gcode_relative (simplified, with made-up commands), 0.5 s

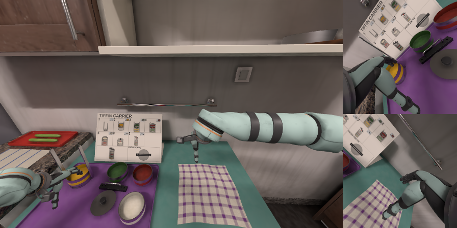R 525 -71 246, 0 0 -100, 100 0 0, 81, tips 13 -10 103, 18 89 104, 3 90 105. L 438 431 105, 2 0 -100, -100 -6 -2, 81, tips 13 25 95, 18 -103 95, 3 -103 96. Base. Camera 168 6 576, 90 4 -43, 4 -100 -1

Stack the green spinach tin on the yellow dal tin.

T1 G91 G1 X0.8 Y0.1 Z-0.4
T2 G91 G1 X43.0 Y-67.3 Z-4.2 A0.1 B0.5 C10.2 S80.6
